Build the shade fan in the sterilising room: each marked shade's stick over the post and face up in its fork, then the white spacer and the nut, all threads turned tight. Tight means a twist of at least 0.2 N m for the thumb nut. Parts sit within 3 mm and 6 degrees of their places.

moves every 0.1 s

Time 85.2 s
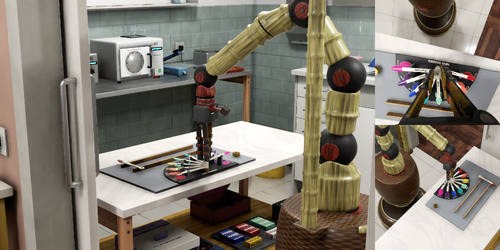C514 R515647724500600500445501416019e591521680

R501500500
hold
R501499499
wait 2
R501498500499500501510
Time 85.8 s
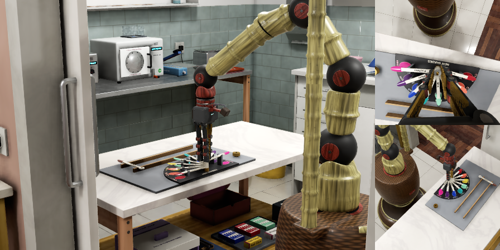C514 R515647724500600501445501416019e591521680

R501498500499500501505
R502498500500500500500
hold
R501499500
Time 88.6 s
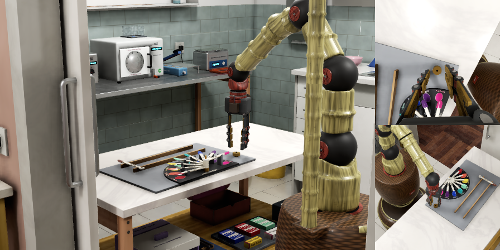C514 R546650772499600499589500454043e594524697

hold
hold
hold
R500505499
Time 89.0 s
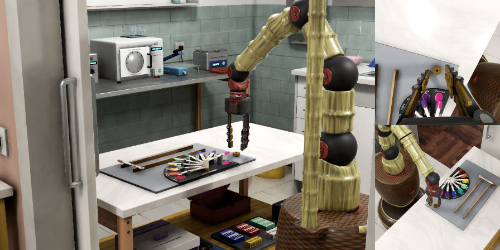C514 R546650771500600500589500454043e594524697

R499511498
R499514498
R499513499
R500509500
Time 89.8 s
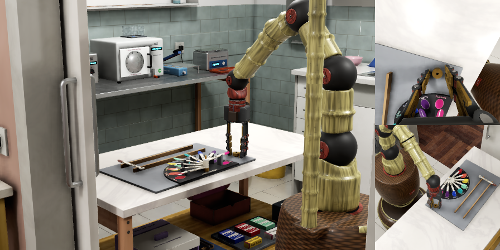C514 R545658771500600500589500454040e592526700

hold
hold
hold
hold
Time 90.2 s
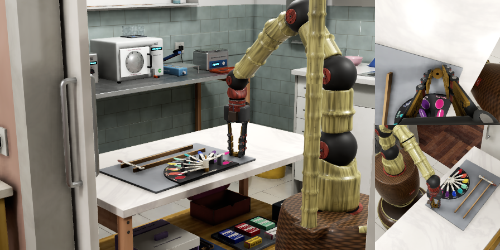C514 R545658771500600500589500454028e592527700

hold
R501495499500500500493
R500489499500500500504
R500477498500499500500
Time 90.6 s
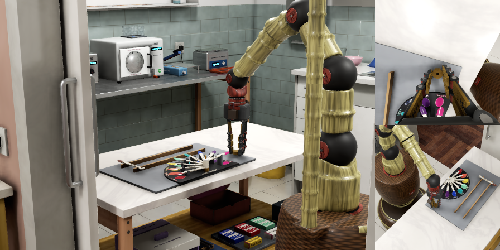C514 R545655771500600500589500454028e592526700

R498466495500497500500
R493460487500490500500
R486462478500483500500
R480474468500475500500
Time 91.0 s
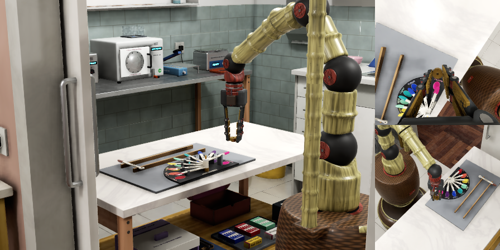C514 R541640764500600501596500471028e596522691

R475486461499469500500
R473495457499466500500
R472498457499466501500
R472499456499465501500
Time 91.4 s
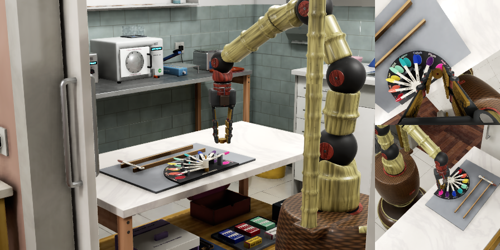C514 R529638746500600501598499521028e597520683

R472499456499465500500
R473499457499466500500
R475500460499469501500
R481502468499475501500
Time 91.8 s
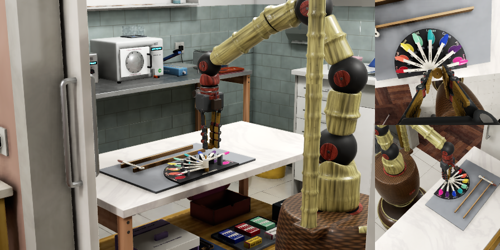C514 R517638728501600501577499563028e595520679

R487505478499482501500
R493506488499490501500
R498504496499496500500
R501501499
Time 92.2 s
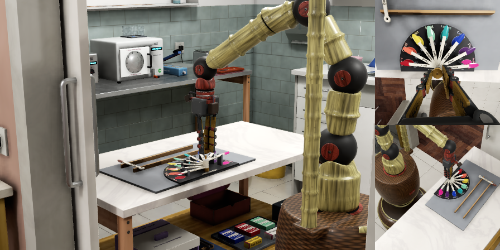C514 R514641724500600500568500573028e593520678

hold
hold
hold
R501500500
R501502500
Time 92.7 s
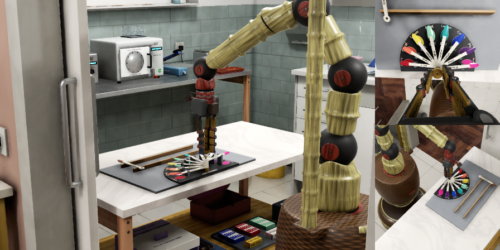C514 R514641724500600500568500573028e593520678

R502503500
R502503500
R502503500500500501500
R501504500
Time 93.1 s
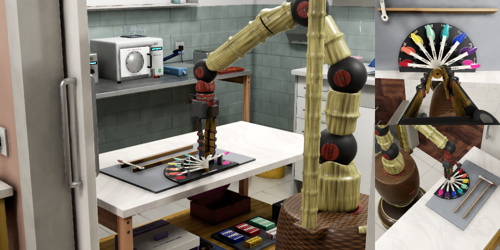C514 R515643724500600500568500573028e593521679

R501504500
R501503500
R501502500
R501498500
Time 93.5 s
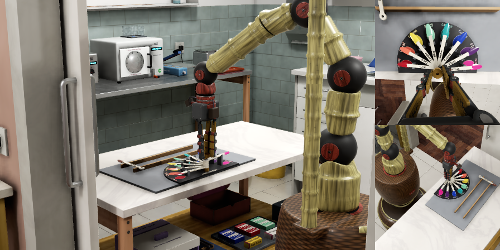C514 R515645724500600500568500573028e592521679

hold
hold
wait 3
R501498500500523500490
R501499500500546500500
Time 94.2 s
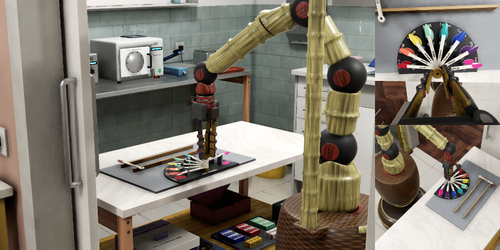C514 R515645724500600500577500564028e592521679

R502499500500556500500
R502499500500556500500
R502499500500556500500
R502499500500556500500
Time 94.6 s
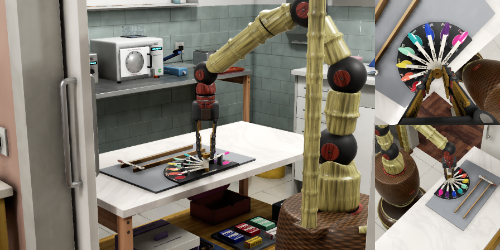C514 R515645724500600500599500486028e592521679

R502499500500557500500
R502499500500557500500
R502499500500556500500
R502499500500556500500
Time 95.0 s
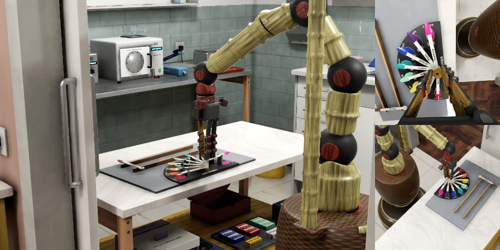C514 R515645724500600500556500417028e592521679

R502499500500556500500
R502499499500556500500
R502499499500556500500
R502499499499557500500
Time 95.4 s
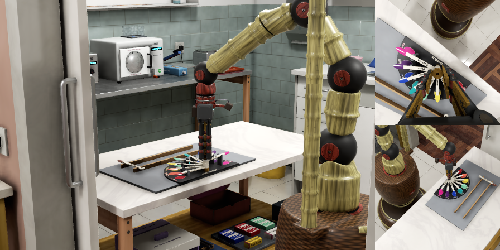C514 R515645724500600500477500403028e592521679

R502499499500557500500
R502499499500556500500
R502499499499556500500
R502499499500556500500
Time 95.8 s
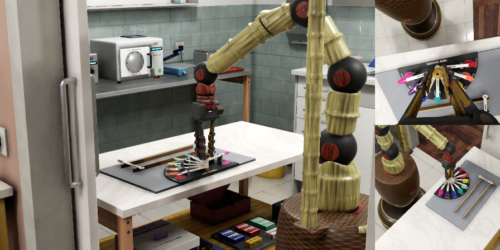C514 R515645724500600500412500452028e592521679

R501499499500556500500
R501499499500556500500
R501499499500557501500
R501499499500557501500
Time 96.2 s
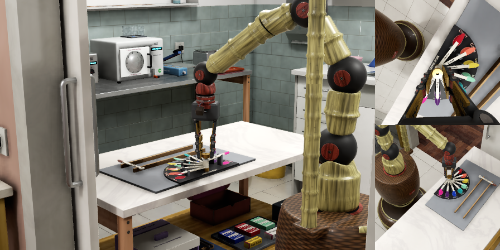C514 R515645724500600500406500533028e592521679

R501499499500556500500
R501499500500556500500
R501499500500556501500
R501499500500556500500
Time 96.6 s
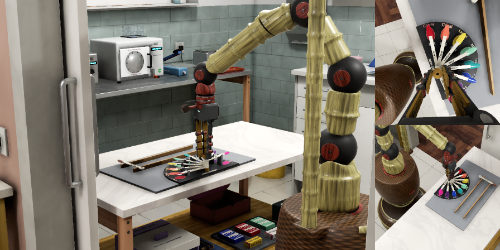C514 R515645724500600500461500592028e592521679

R501499500500557500500
R501499500500553500510
R501499500500533500500
R501499500500512500500
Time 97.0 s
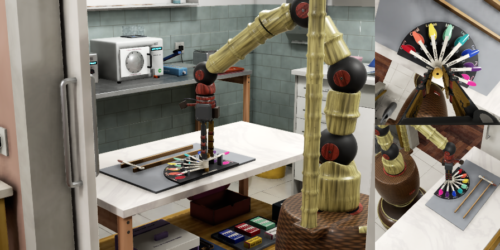C514 R515645724500600500529500596028e592521679

hold
hold
hold
R502498500500496501500
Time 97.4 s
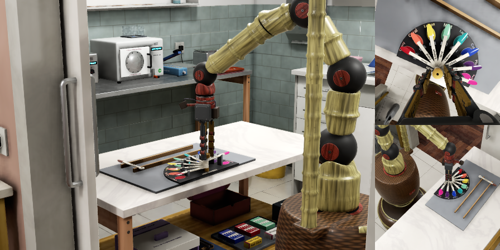C514 R514645724500600500531500595038e591521679

R502498499500477501500
R501498499500456500500
R501498500500446500500
R501499501500444500500
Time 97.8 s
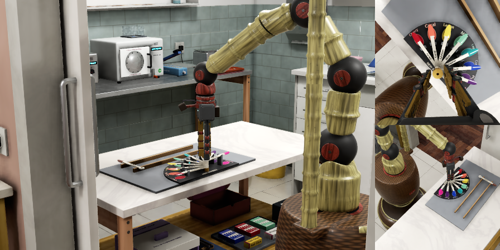C514 R514645724500600500478500598038e592521679

R502499500500443500500
R501498500500443500500
R501498499500444501500
R501498500500444501500
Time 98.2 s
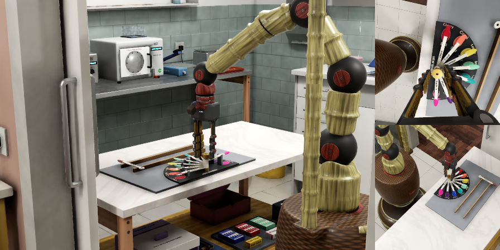C514 R514645724500600500413500549038e592521679

R502498500500444500500
R502498500500444500500
R501499500500444500500
R501499500500444500500
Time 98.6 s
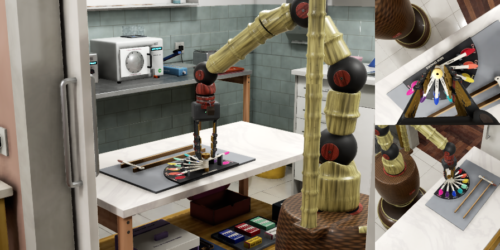C514 R515645724500600500405500468038e592521679

R501498500500443500500
R502498500500443501500
R502498500500444501500
R502499500501444500500
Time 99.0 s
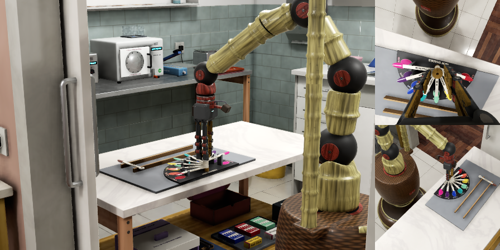C514 R515645724500600500460499408038e592521679

R501499500501444500500
R501498499500444500500
R501498500500444500500
R501498500500443500500
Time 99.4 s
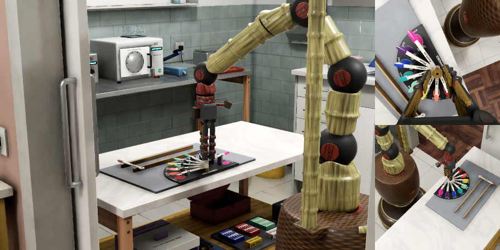C514 R515645724500600500541500409038e592521679

R501499500500443500500
R501498500500444500500
R502498500500444501500
R502498499500444501500
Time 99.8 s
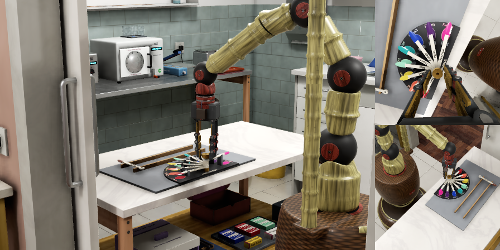C514 R515645724500600500595500470038e592521679

R502499499500444500500
R501499500500444500500
R500498500500444500500
R501498500500447500500
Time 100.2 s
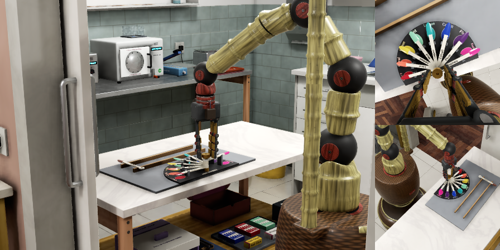C514 R515645724500600500587500550038e592521679

R502498500500466501500
hold
hold
hold
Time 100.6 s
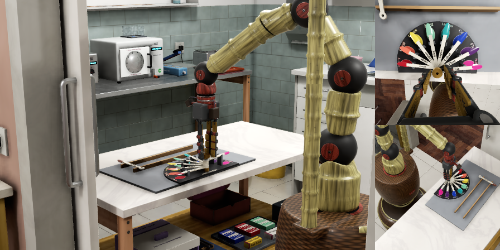C514 R515645724500600500568500573038e592521679

R501499500500500500480
hold
hold
hold
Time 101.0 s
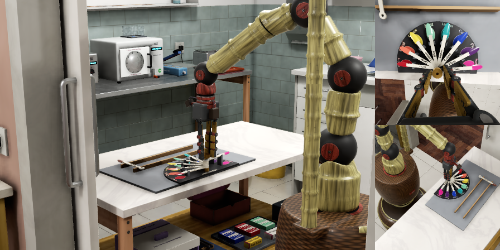C514 R515645724500600500568500574031e592521679

hold
R501498500
hold
hold
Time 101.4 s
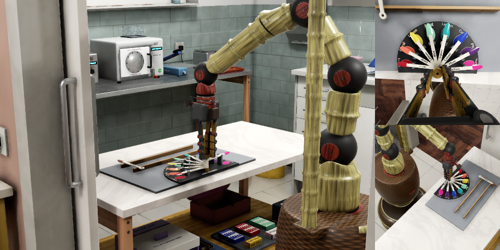C514 R515645724500600500568500573028e592521679

R501498500500504500500
R501498500500523500500
R501498500500544500500
R501498500500554500500
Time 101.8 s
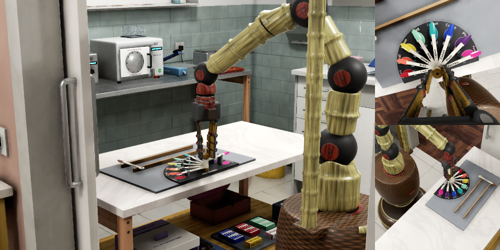C514 R515645724500600500593500538028e592521679

R501498500500556500500
R501498500500557500500
R502498500500557500500
R502498500500556500500
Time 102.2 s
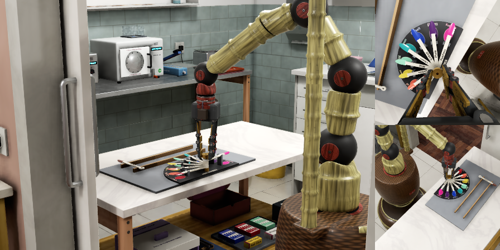C514 R515645724500600500590501457028e592521679

R502498500500556500500
R502498500499556500500
R502498500499557500500
R502498500499557500500
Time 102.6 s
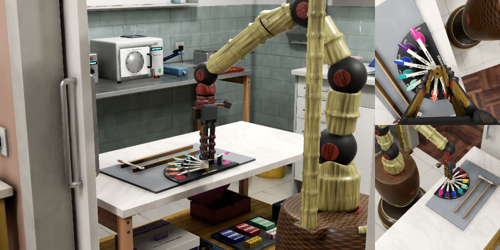C514 R515645724500600500528501404028e592521679

R502498500499556500500
R502498500499556500500
R502498500499556500500
R502498499499557500500
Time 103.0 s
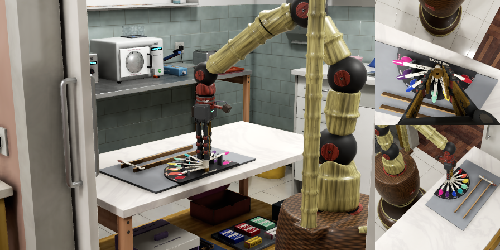C514 R515645724500600501448501415028e592521679

R502498499499557500500
R502498499499556500500
R502498499499556501500
R502498499499557501500
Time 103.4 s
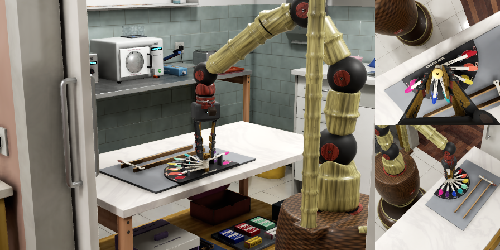C514 R515645724500600501402501482028e592521679

R502498499499557501500
R502498499500556501500
R501498499500556501500
R501498499500556501500
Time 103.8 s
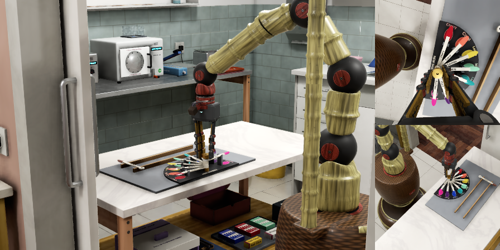C514 R515645724501600500420500561027e592521679

R501498499500557501500
R501498499500557501500
R501498500500556501500
R501498500500556501500
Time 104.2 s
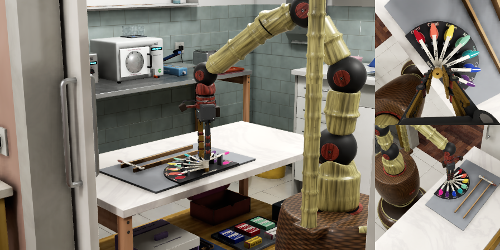C514 R515645724500600500492500600027e592521679

R501498500500553501510
R501498500500533500500
R501498500501512500500
hold
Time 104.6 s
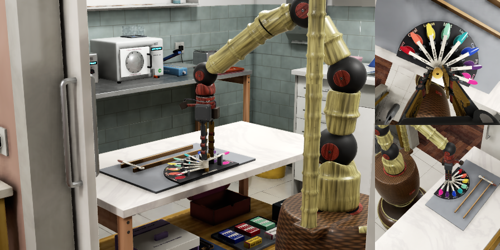C514 R515645724500600500531500595032e592521679

R501498500500500501500
hold
R502499500500496500500
R502498500500477500500
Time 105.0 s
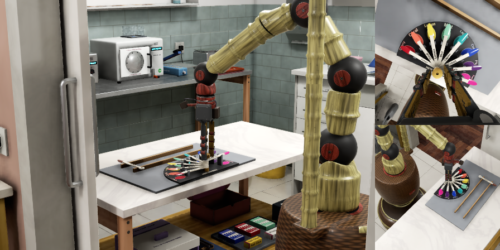C514 R515645724500600500526500597038e592521679

R501498499500456500500
R501498499500445500500
R501499500500444500500
R501499500500444500500
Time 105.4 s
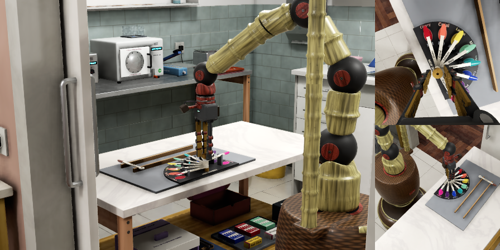C514 R515645724500600500449500586038e592521679

R502498500500444500500
R502498500500443501500
R501498500500443501500
R501499500500444500500
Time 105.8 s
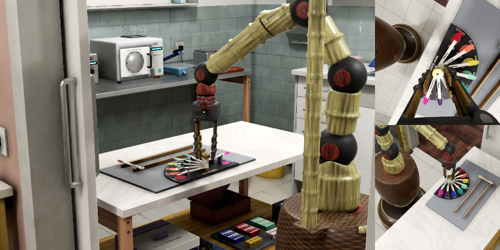C514 R515645724500600500402500520038e592521679

R501499500500444500500
R501498500500444500500
R502498500500444500500
R502498500500444500500
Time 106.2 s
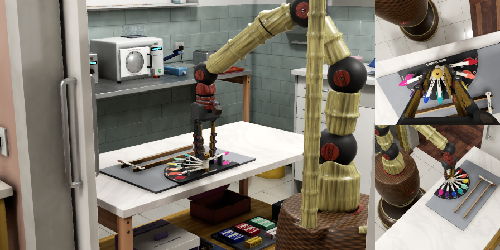C514 R515645724500600500419500441038e592521679

R501499500500444500500
R501498500500443501500
R501498500500443501500
R502498500501444500500
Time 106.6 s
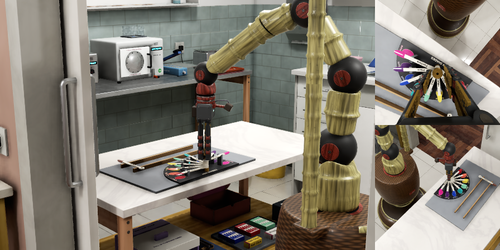C514 R515645724500600500490500400038e592521679

R501499500501444500500
R501499499500444500500
R501499500500444500500
R501498500500444500500
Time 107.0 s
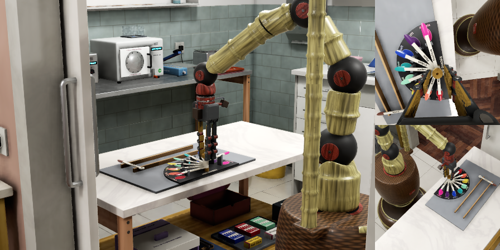C514 R515645724500600500567500426038e592521679

R501498500500444500500
R501498499500444501500
R502498499500443501500
R502498500500443500500
